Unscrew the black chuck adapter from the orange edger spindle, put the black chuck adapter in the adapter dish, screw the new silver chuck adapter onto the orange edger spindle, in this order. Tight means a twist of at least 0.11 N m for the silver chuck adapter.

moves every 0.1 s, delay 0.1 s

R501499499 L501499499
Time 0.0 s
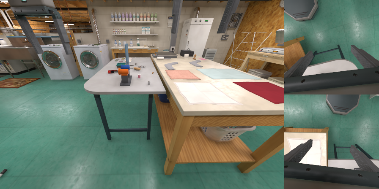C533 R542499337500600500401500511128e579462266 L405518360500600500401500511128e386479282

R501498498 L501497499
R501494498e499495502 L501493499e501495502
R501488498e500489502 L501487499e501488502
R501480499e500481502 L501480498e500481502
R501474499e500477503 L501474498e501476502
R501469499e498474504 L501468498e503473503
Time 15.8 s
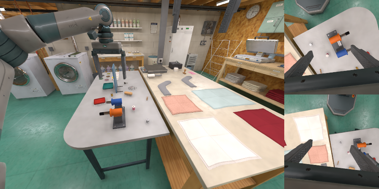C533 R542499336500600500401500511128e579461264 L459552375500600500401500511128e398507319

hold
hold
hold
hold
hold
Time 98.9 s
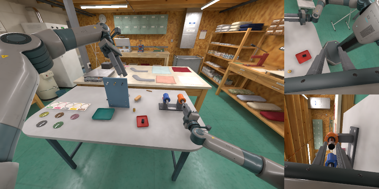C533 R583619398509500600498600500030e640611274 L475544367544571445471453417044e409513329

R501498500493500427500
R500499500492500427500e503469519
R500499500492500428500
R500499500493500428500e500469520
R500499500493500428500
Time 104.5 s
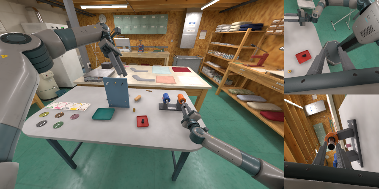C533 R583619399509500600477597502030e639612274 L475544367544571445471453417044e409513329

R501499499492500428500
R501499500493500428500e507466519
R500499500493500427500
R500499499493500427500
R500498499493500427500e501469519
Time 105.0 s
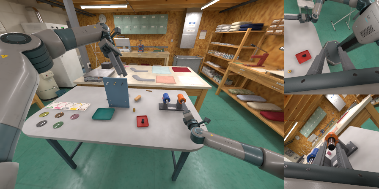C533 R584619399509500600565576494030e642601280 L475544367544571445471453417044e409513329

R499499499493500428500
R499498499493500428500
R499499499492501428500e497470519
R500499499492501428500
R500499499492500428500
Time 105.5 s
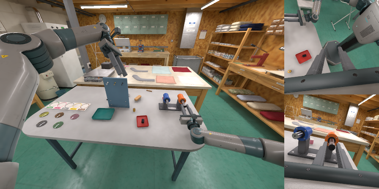C533 R584619399510500600598482491030e643589286 L475544367544571445471453417044e409513329

R500499499493500427500e493468520
R500498499493500427500
R500498500493500427500
R499498500492500428500e487465522
R500499499492501428500
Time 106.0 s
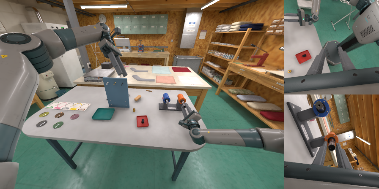C533 R584619399509499600533406496030e640576294 L475544367544571445471453417044e409513328

R499499499493501432470
R500499499495501451500
R500499499498500477500
R500499499501500513500e502504498
R500498499504500543500
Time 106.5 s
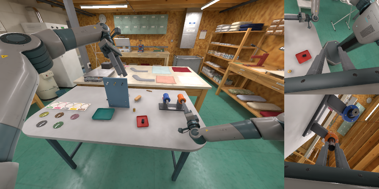C533 R584619399509499600453412504021e635565301 L475544367544571445471453417044e409513328

R500499499506500562500
R500499499507500570500
R500499499507500572500e511533481
R500499499507500573500
R500499499507500573500
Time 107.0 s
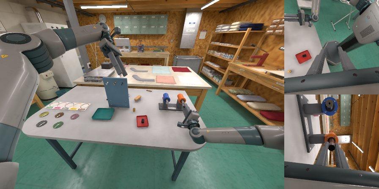C533 R583619399509500600539408496021e641578293 L475544367544571445471453417044e409513329

R500500499507500572500e505532483
R500500499507500572500
R500500499507500572500
R500500500507500572500e500530485
R499500500507500572500
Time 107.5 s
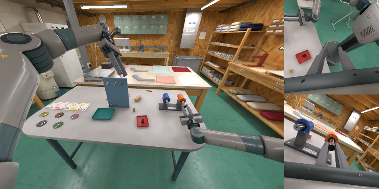C533 R584619399509500600597477491021e643588287 L475544367544571445471453417044e409513329

R499500500507500573500
R499500500507500573500e495532486
R499500500507501573500
R499500500507501572500e492531487
R498500500507501572500
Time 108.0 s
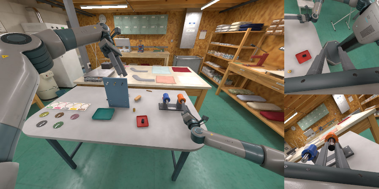C533 R584619400509501600568573493021e642601280 L475544367544571445471453417044e409513329

R498500500507501572500
R498499500507501573500e487535486
R498499500507500573500
R498499500507500573500e482536486
R498499500507500569500
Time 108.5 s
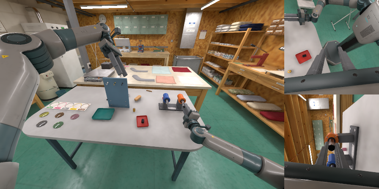C533 R584619400509501600471596502021e639614273 L475544367544571445471453417044e409513329

R498499500505500549500
R498498500503500527500
hold
hold
hold
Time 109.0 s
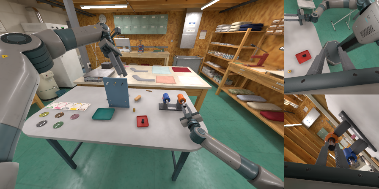C533 R584619399509500600420559507021e634624268 L475544367544571445471453417044e409513329

hold
R498498500498500476510e507485510
R498498500495500453509
R499498500494500435500
R500499499493500429500e514464520
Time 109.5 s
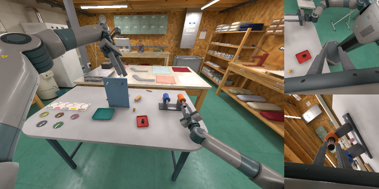C533 R583619400509500600440580505030e635621270 L475544367544571445471453417044e409513329

R500499499493500428500
R500499499493500427500e511464520
R500499499493500428500
R500499499493500428500
R500499499493500428500e504469518
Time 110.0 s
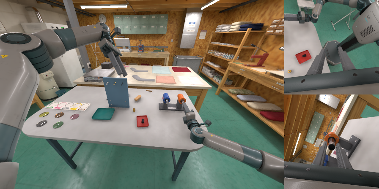C533 R584619400509500600538592496030e641606277 L475544367544571445471453417044e409513329

R500499499493500427500
R500498499493500427500e501468519
R500499499492501427500
R500499499493501428500e499467520
R499499499492500428500
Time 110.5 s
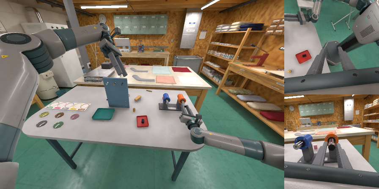C533 R584619399510500600599513490030e643594284 L475544367544571445471453417044e409513329

R499498499493500428500
R500498499492500428500
R500499499493500428500e493470519
R500499499493500427500
R500499499493500427500
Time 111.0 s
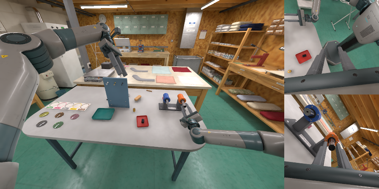C533 R584619399509499600561421494030e641581291 L475544367544571445471453417044e409513328

R499499499492501428500e486465523
R500498499492501428500
R499498500493501432500
R500498500495500450500
hold
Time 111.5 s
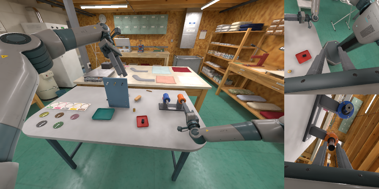C533 R584619399509499600458409503030e636565301 L475545367544571445471453417044e409513328

R500499499
R500499498499500498470
hold
hold
hold
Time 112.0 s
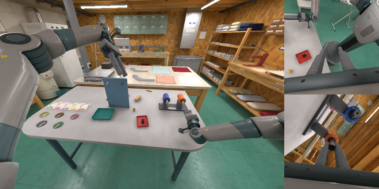C533 R584619399509500600451413504021e635564301 L475545367544571445471453417044e409513328

R499499499501500504500
R499499499503501523500
R499499499504501545500e509522489
R500499499506500563500
R500499499507500570500
R500499499507500572500e510533482
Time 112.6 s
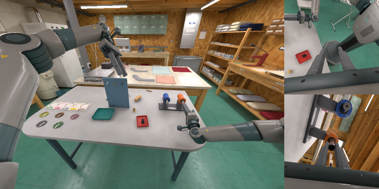C533 R584619400509500600488401501021e638570298 L475544367544571445471453417044e409513329

R500499499507500572500
R500499499507500572500
R500499499507500572500
R500499499507501572500e502532485
R499499499507501573500
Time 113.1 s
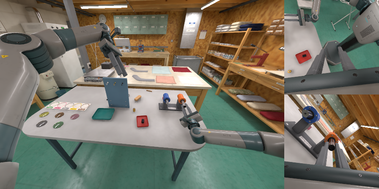C533 R584619400509500600579440493021e642583290 L475544367544571445471453417044e409513329

R499500499507501573500
R499500499507501573500e498530486
R499500499507501572500
R499500499507501572500
R499500499507501572500e494532486
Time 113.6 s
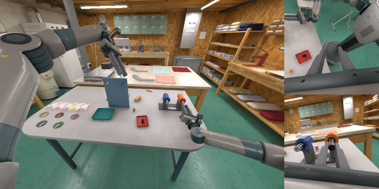C533 R584619400509500600592539491021e643596283 L475544367544571445471453417044e409513329

R499500499507501572500
R499499499507500573500e491531487
R499499499507500573500
R498499499507500573500
R498499499507500572500e485535485
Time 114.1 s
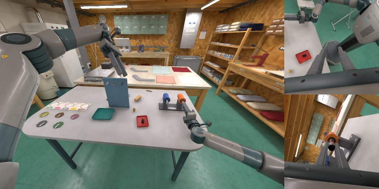C533 R584619400509500600502600500021e639612274 L475544367544571445471453417044e409513329

R498499499507500572500
R498499499506500568500
R499499499504500549500
R499499499502500527500
hold
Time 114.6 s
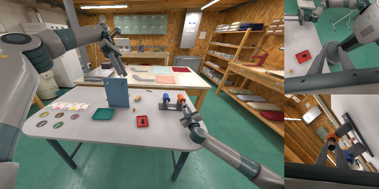C533 R584619400509500600425566506021e634623269 L475544367544571445471453417044e409513329

R499499499500500503500
hold
hold
hold
R499499499498500477510e507485510
R499499499495500454509
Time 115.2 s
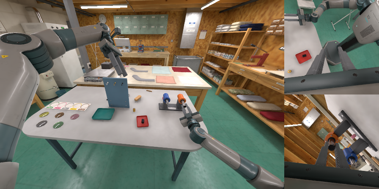C533 R584619400509500600419559507021e633625268 L475544367544571445471453417044e409513329

R499499499493500435500
R500498499493500429500e516462520
R500499499493500428500
R501498499493500427500
R500499499493500428500e508466519
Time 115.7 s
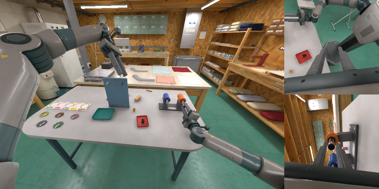C533 R584619400509500600487599501030e639612274 L475544367544571445471453417044e409513329

R500499499493500428500
R500499499493500428500
R500499499493500427500e503468519
R500498500493500427500
R500498500492500427500
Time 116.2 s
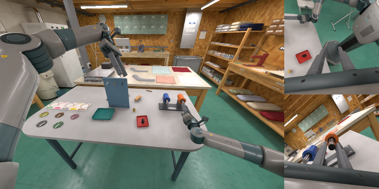C533 R584619399509500600579561493030e642599281 L475544367544571445471453417044e409513329

R500499499492501428500e498470519
R499499499493501428500
R499499499493500428500
R500498499493500428500e495468519
R500498499492500428500
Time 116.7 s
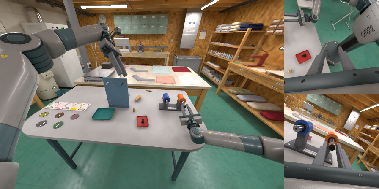C533 R584619400510499600592462491030e642587288 L475544367544571445471453417044e409513329

R500498499492500427500
R500499499492500427500e489467521
R499499499493500428500
R500499499493500428500e483464524
R499498500493500432500
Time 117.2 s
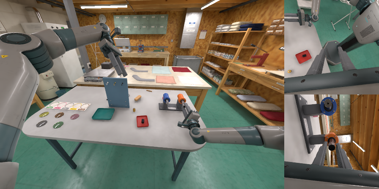C533 R584619399509499600513401498030e639573296 L475544367544571445471453417044e409513328

R500498500495501450500
hold
R500499499
R501499499499500498470
R500499499500500500500
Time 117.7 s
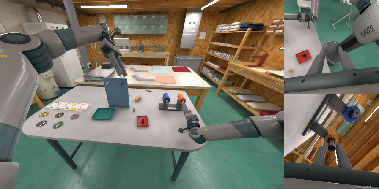C533 R584619400509499600451413504030e634564302 L475545367544571445471453417044e409513328

hold
hold
R500498499500500504500
R500499499502500523500
R500499499505500545500
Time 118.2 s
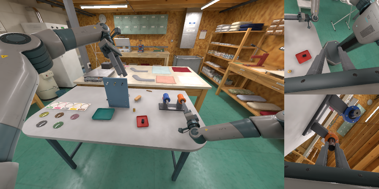C533 R584619400509500600457410504021e635565301 L475545367544571445471453417044e409513328

R500499499506500563500e514531482
R500499499507500570500
R500499499507500572500
R500499499507500572500e509534481
R500499499507500572500
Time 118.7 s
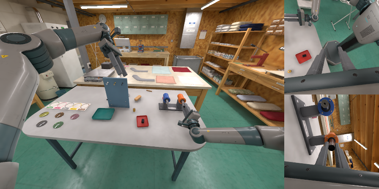C533 R584619400509500600539408496021e640575295 L475544367544571445471453417044e409513329

R500499499507500572500
R500500499507501572500e503532484
R500500499507501572500
R500500499507501572500e500529486
R499500499507501573500
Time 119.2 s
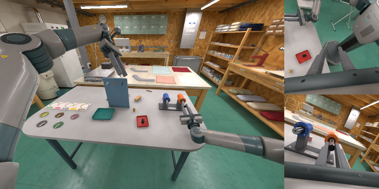C533 R584619400509500600599487491021e642588287 L475544367544571445471453417044e409513329

R499500499507501573500
R499500499507501573500e496531486
R499500499507501572500
R499500499507501572500
R498500499507501572500e491532486
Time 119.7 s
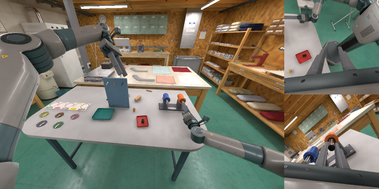C533 R584619400509500600560580494021e642601280 L475544367544571445471453417044e409513329

R498500499507500573500
R498499499507500573500
R498499499507500573500e485535485
R498499499507500572500
R498499499506500568500
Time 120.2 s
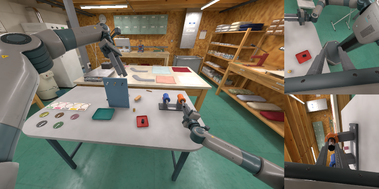C533 R584619400509500600461592503021e638615273 L475545367544571445471453417044e409513329

R498499499505500549500
R498498499503500527500
hold
hold
hold
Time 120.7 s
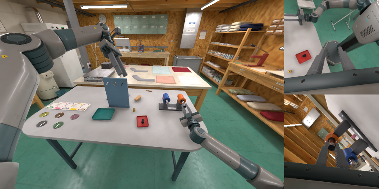C533 R584619400509500600420559507021e633625268 L475545367544571445471453417044e409513329

R499498499500500500500
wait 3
R498498499498500477510e508485510
R498498499495500453509
R500499499494501435500
R501500499493500429500e515463520
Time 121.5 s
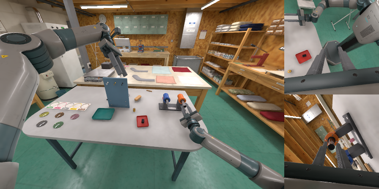C533 R583619400509500600440580505030e635621270 L475544367544571445471453417044e409513329

R501500499493500428500
R501499499492500428500
R500499499492500428500e508466519
R500499499493500428500
R500499499493500427500e505467519
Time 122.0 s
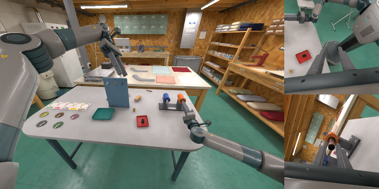C533 R584619400509501600538592496030e641607277 L475544367544571445471453417044e409513329

R500499499493500427500
R500498499493500428500
R499498499492500428500e499469519
R500499499493500428500
R499498499493500428500e497467520
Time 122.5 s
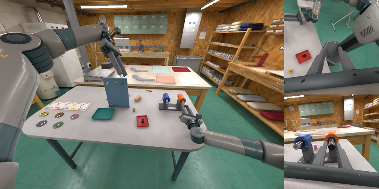C533 R584619400510500600599513491030e643594284 L475544367544571445471453417044e409513328

R500499499493500428500
R499498500493501428500
R500499500492501427500e493468520
R500499499492500427500
R500498499492500427500
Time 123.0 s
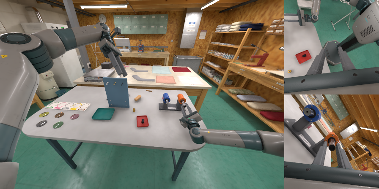C533 R584619400510499600561421494030e641581291 L475544367544571445471453417044e409513328

R499499499493500428500e487465522
R500499499493500428500
R499499500493500432500
R500498499495501451500
R500498499497501473500
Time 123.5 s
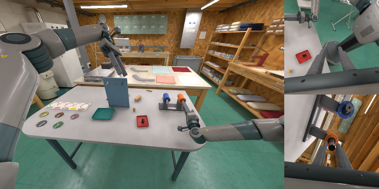C533 R584619400508499600464407502030e636567299 L475544367544571445471453417044e409513328

hold
R500499499500500498470
R500499499500500500500
hold
hold
R500499499500500504500
